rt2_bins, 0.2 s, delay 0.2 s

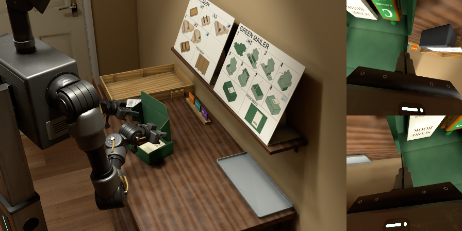R 516 -142 913, 87 5 -49, -6 100 -1, 2. L 535 70 915, 85 -21 -49, 24 97 2, 2. Base. Camera -452 -1229 1969, 57 61 -55, 72 -69 0

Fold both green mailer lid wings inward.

0 123 131 122 130 104 115 254 123 126 122 122 106 141 255 128 128 128
